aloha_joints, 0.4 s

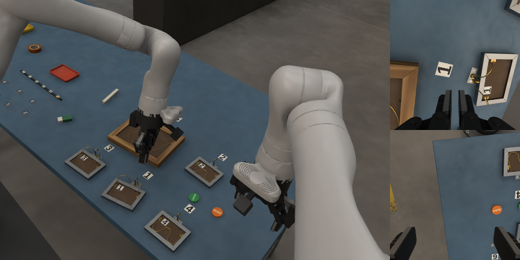R joints -44 34 -83 88 33 88 141, 457 -295 210, 0 0 -100, 0 100 0, 85. L joints 18 38 -12 79 -6 75 41, 463 73 76, -28 -11 -95, -88 -38 30, 8. Camera 22 -445 807, 58 46 -67, 69 -72 11
[0.308, 0.666, -0.211, 1.371, -0.099, 1.316, 0.712, 0.09, -0.775, 0.587, -1.448, 1.541, 0.582, 1.527, 2.464, 1.00]

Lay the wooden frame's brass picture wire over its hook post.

[0.327, 0.607, -0.121, 1.404, -0.054, 1.226, 0.548, 0.13, -0.775, 0.586, -1.449, 1.542, 0.582, 1.527, 2.464, 1.00]
